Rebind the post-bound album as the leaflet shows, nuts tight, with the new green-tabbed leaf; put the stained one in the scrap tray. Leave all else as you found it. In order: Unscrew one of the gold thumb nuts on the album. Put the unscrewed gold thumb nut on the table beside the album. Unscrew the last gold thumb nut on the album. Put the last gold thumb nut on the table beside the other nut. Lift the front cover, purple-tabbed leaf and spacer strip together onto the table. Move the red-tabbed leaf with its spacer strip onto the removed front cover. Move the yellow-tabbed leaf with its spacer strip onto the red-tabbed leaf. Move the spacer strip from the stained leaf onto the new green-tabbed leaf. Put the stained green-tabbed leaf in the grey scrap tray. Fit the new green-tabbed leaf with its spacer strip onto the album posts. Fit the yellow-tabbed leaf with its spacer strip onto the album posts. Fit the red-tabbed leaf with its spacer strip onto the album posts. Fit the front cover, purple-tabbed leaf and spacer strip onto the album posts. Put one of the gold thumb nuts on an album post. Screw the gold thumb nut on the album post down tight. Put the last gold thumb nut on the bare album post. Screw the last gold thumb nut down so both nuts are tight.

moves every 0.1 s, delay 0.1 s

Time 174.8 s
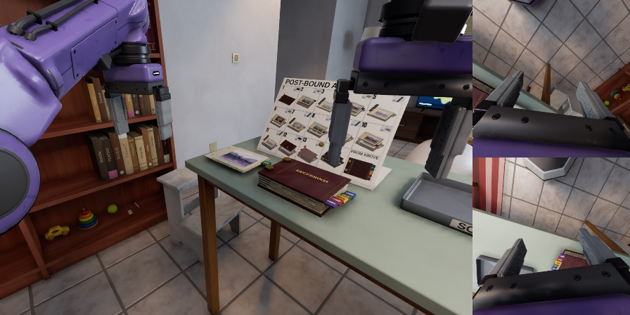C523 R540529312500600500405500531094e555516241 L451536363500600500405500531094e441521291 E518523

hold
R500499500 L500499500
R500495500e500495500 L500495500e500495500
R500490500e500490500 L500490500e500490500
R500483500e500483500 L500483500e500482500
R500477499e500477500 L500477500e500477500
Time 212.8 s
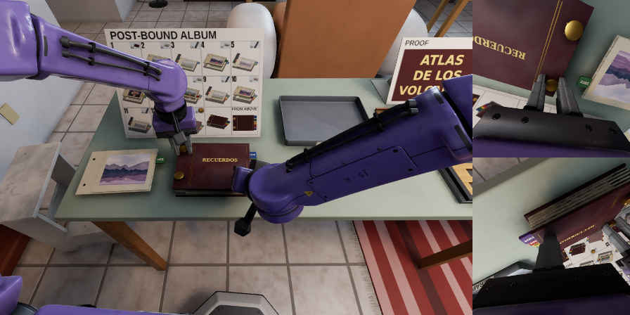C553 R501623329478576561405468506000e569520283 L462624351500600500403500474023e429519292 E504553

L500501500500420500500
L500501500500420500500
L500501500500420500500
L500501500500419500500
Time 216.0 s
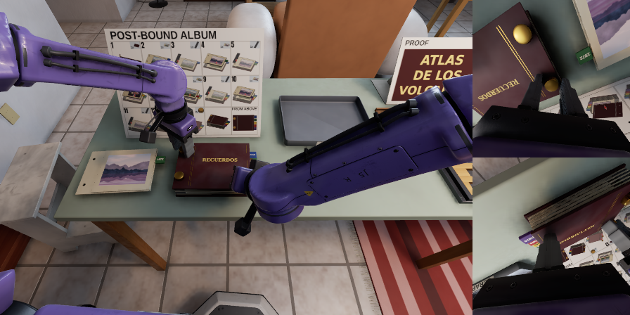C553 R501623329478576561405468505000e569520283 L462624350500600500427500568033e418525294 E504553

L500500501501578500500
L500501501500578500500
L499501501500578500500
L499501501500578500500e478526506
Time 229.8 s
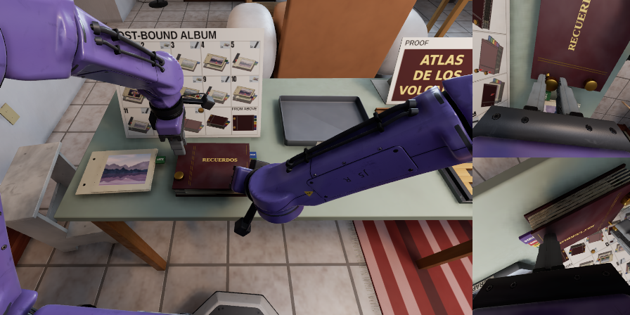C553 R501623329478576561405468505000e569520283 L460620348500600500496500400023e448514284 E504553

L492500486500570500500
L492500485500571500500
L492500485500572501500e455501498
L491500485500572501500
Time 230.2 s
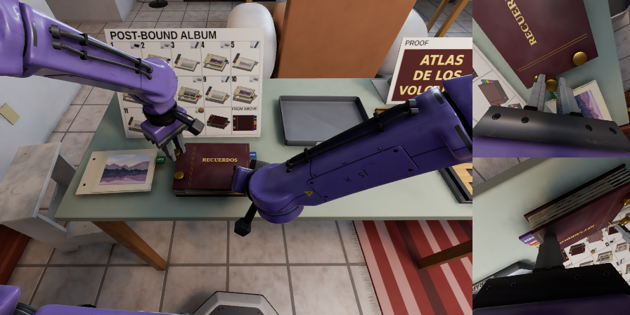C553 R501623329478576561405468505000e569520283 L458620344500600500431500428023e436512283 E504553

L491501486500572501500
L491501486499572500500
L492501485499572500500
L492500485499573500500e452515498
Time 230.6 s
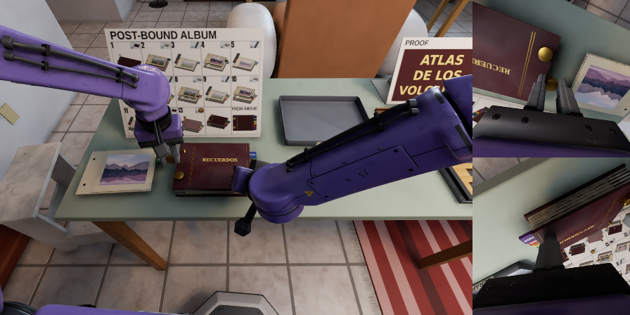C553 R501623329478576561405468505000e569520283 L455620339500600500400500494023e422514282 E504553

L492500485500573500500e452518498
L492500486500573500500e453521498
L492501487500572500500e456523498
L492503487500571501500e459525498
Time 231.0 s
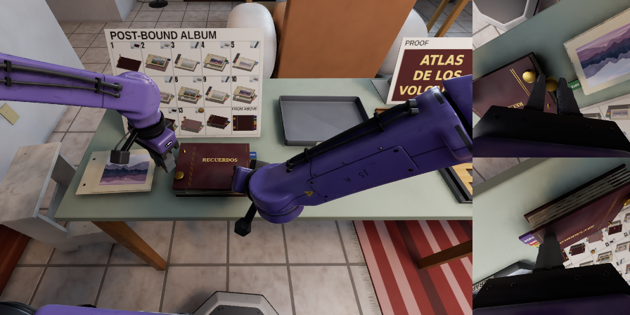C553 R501623329478576561405468505000e569520283 L453620334500600500424500565023e408518282 E504553

L493504489500568500500e464526499
L495508491500561500500e470525501
L495520492500545500500e479523506
L496534493500527500500e489521512
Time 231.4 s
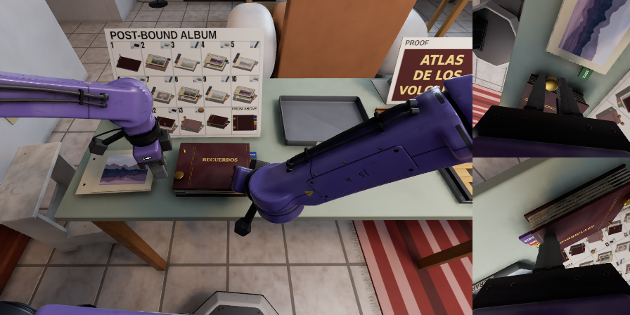C553 R501623329478576561405468505000e569520283 L451621331500600500483500598023e396526282 E504553

L497542495e497517516
L498541497e502514517
L499530499e503510513
L500519500
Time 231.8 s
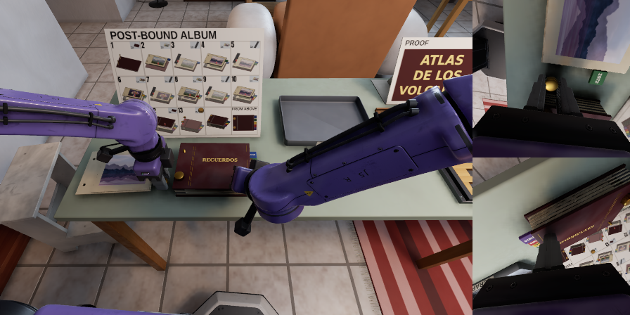C553 R501623329478576561405468505000e569520283 L450633329500600500499500600023e394532286 E504553

hold
L500504500
hold
hold
L500502500500501500514
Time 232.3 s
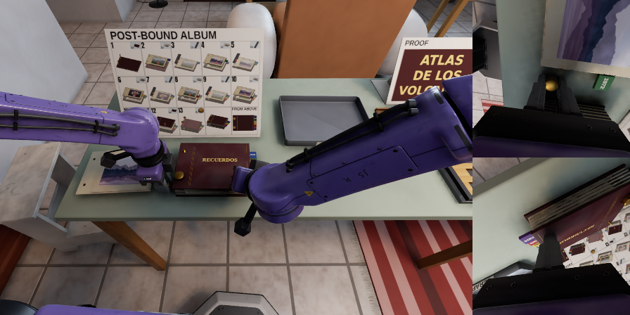C553 R501623329478576561405468505000e569520283 L450636329500600500499500600023e395533288 E504553

L500502500500501500510
hold
hold
L500498501
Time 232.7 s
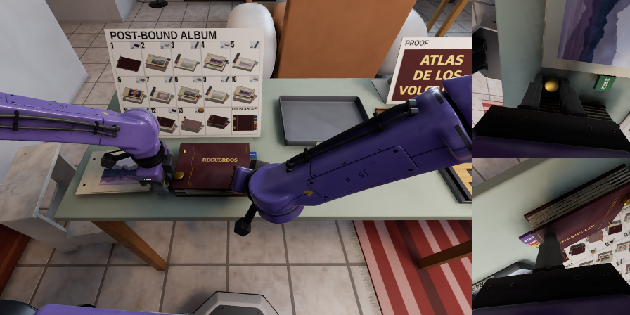C553 R501623329478576561405468505000e569520283 L450636329500600500500500600033e395533288 E504553

L500487501
L500474501
L500458500
L501449500500501500500e493486477
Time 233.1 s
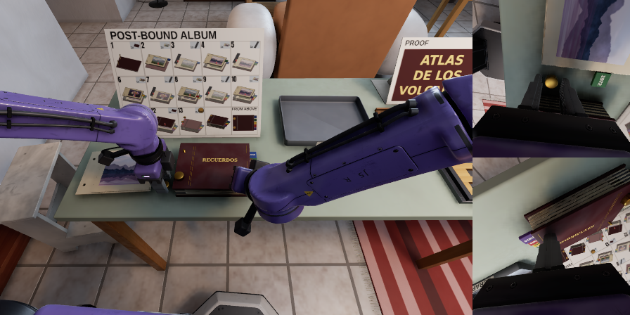C553 R501623329478576561405468505000e569520283 L450632329500600501500499600033e394532286 E504553

L504451500500508500500e493490481
L507460500500519501500
L508474501499535501500
L509485501499549501500
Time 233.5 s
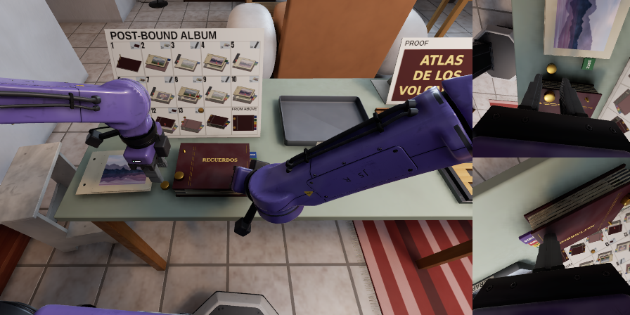C553 R501623329478576561405468505000e569520283 L451618329500600501510499600033e392529280 E504553

L509492501499560500500
L510495501500566500500e490521510
L511497501500568500500e492522512
L512498502500569500500e494522513
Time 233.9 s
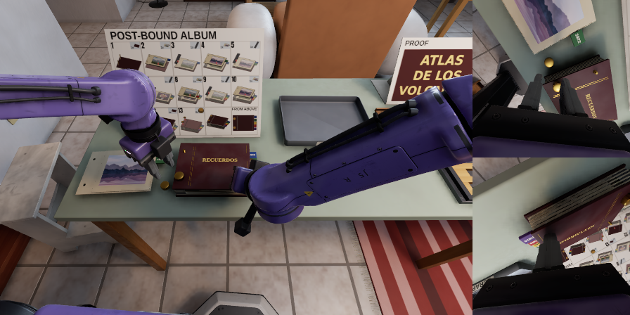C553 R501623329478576561405468505000e569520283 L454615329500600500564500576033e390532282 E504553

L512499502500570500500e496520513
L513499502500570500500e497519513
L512500501500569500500e498518513
L511501501500567500500e499517512
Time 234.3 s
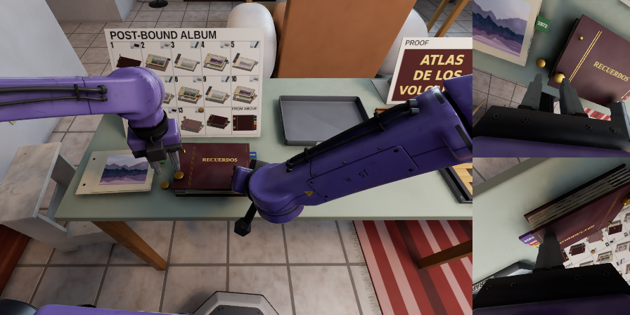C553 R501623329478576561405468505000e569520283 L457615329500600500599500515033e388538286 E504553

L509502501500562500500e499516510
L507503501500554500500e499515509
L507508501500540500500
L507513501500526500500
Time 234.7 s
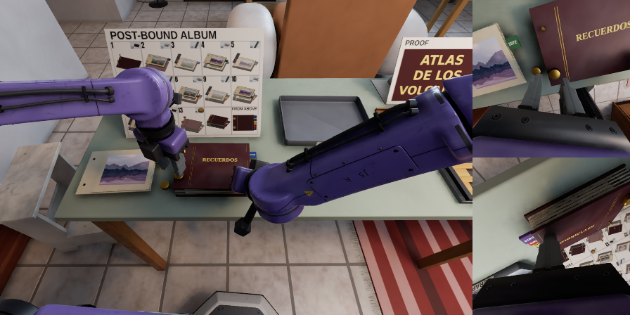C553 R501623329478576561405468505000e569520283 L460615330500600500588500453033e388543289 E504553

L506513501500514500500
hold
hold
hold
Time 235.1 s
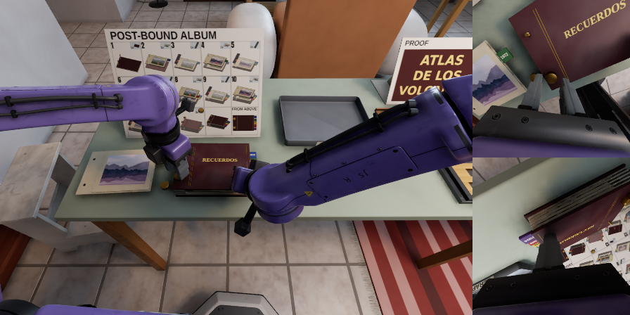C553 R501623329478576561405468505000e569520283 L462619330500600500579500439033e389546292 E504553

hold
L499508500
L499514500
L499519499
L500518500
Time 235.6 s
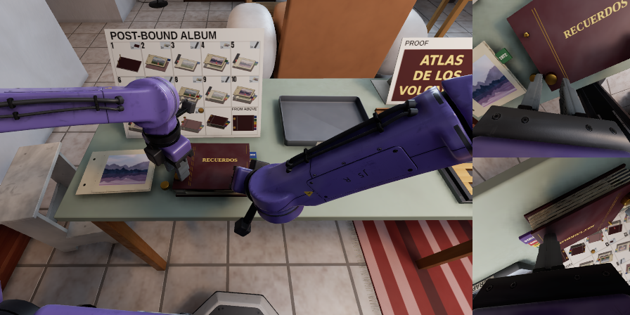C553 R501623329478576561405468505000e569520283 L462620330500600500579500438033e389547292 E504553

L500514500
hold
hold
hold
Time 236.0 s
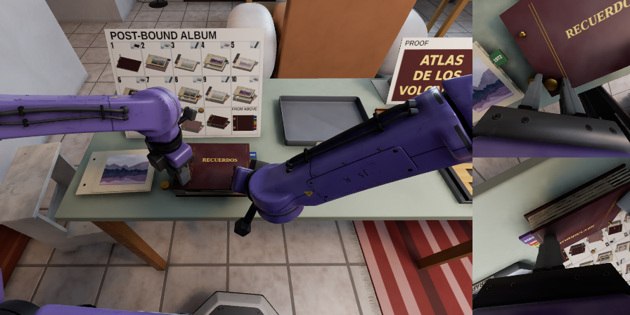C553 R501623329478576561405468505000e569520283 L462625329500600500579500439033e389548293 E504553

L500501500
L500501500500500500480
hold
hold
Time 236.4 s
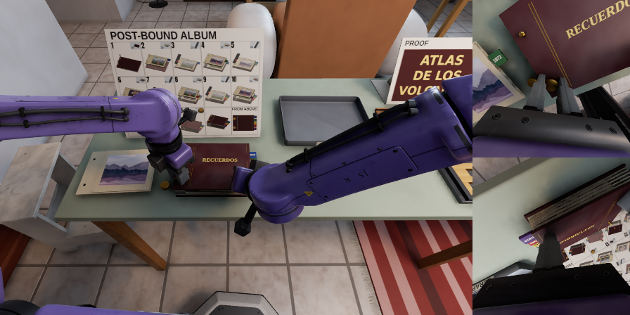C553 R501623329478576561405468506000e569520283 L461625329500600501579501439023e389548293 E504553

hold
L500500500499496499500
L500500500499477499500
L500500500499454499500e504488497
L500500500500434500500
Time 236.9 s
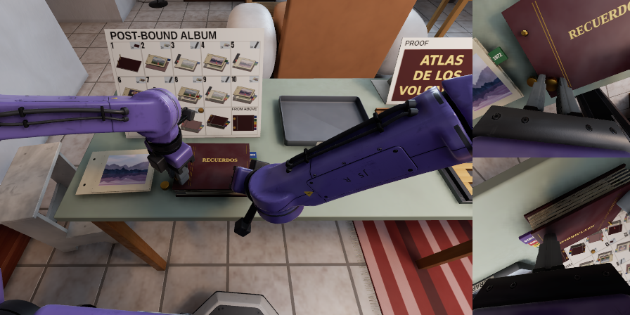C553 R501623329478576561405468506000e569520283 L461625329500600500584500446023e389548293 E504553

L500500500500424500500e509480496
L500500501500421500500
L500500501500420500500
L500501501500419500500e514475495
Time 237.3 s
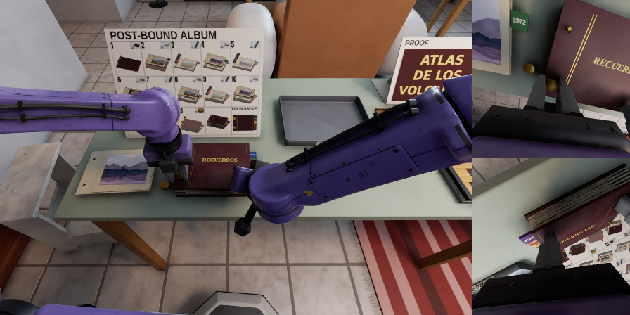C553 R501623329478576561405468506000e569520283 L462625329500600500598500519023e392542292 E504553

L500501501500419500500
L500501500500419500500
L500501500500419500500e521471493
L500501500500419500500
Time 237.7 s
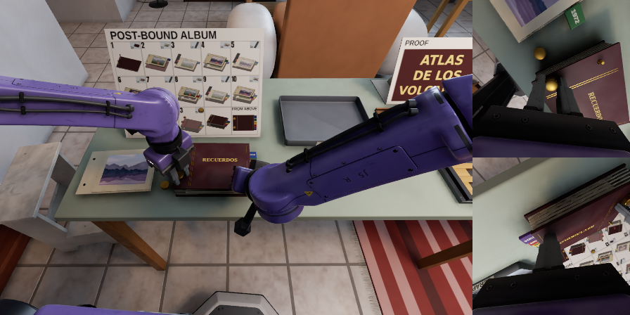C553 R501623329478576561405468506000e569520283 L462625330500600500552500586023e397534290 E504553

L500501500500419500500
L500501500500419500500e530470490
L500501500500419500500
L500501500499419500500
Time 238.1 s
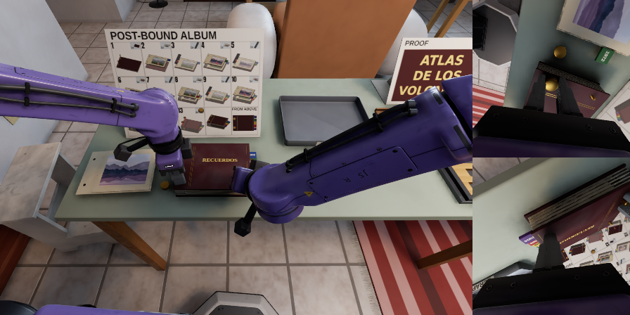C553 R501623329478576561405468506000e569520283 L462625330500600500471500596023e404525288 E504553

L500501500499419500500
L500501500499419500500e540475487
L500501500500419500500
L500501500500420500500
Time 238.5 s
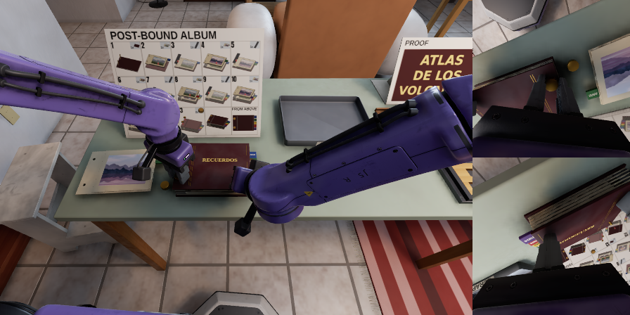C553 R501623329478576561405468506000e569520283 L462625330500600500409500542023e415517284 E504553

L500501500500420500500
L500501500500420500500e544486487
L500501500500419500500
L500501500500419500500
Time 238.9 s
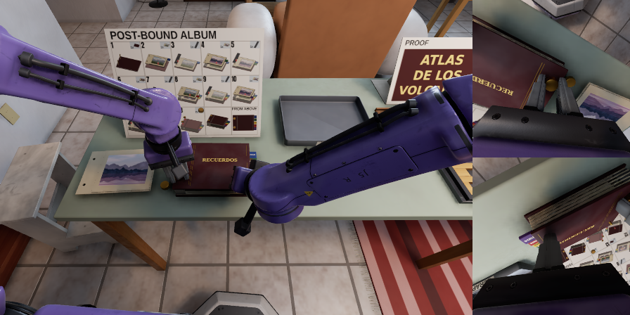C553 R501623329478576561405468506000e569520283 L461625330500600500408500461023e429511280 E504553

L500501500500419500500
L500501500500420500500
L500501500499424500500e541499489
L500501500499443501500
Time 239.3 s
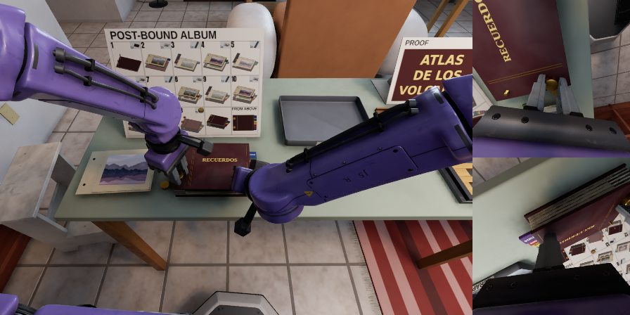C553 R501623329478576561405468506000e569520283 L461625329501600500467500406023e442508276 E504553

L500501500500465501500
hold
hold
L500501500500499500500
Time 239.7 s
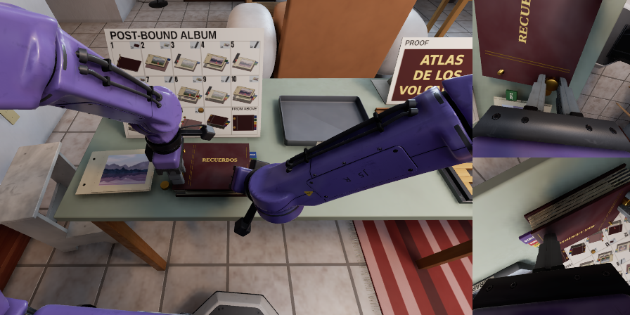C553 R501623329478576561405468506000e569520283 L461625329500600500507500400023e449508273 E504553

hold
L500501500500500500514
L500501500500500500510
hold
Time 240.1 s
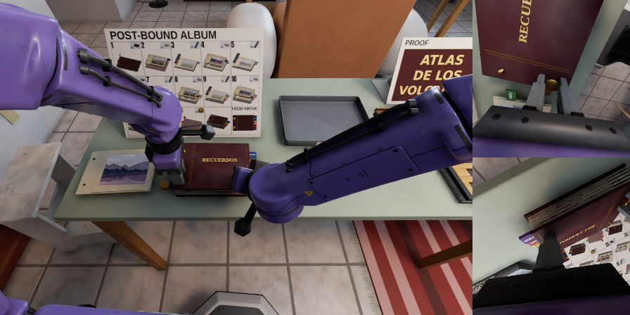C553 R501623329478576561405468506000e569520283 L461625329500600500507500400037e450508273 E504553

hold
L500500501500504500500
L500500501500523500500
L501500501500545500500e474500508
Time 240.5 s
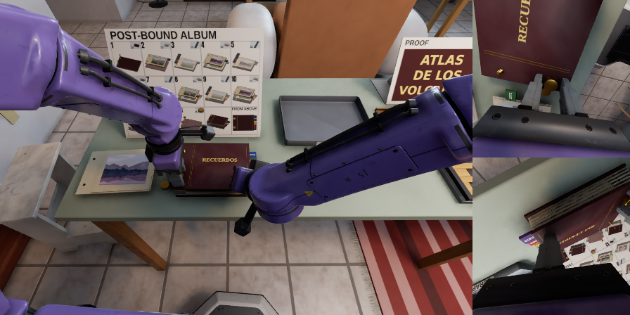C553 R501623329478576561405468506000e569520283 L461625329500600500506500400033e450508273 E504553

L500501501500564500500
L500501501500573500500
L500500501500577500500
L500500501500578500500
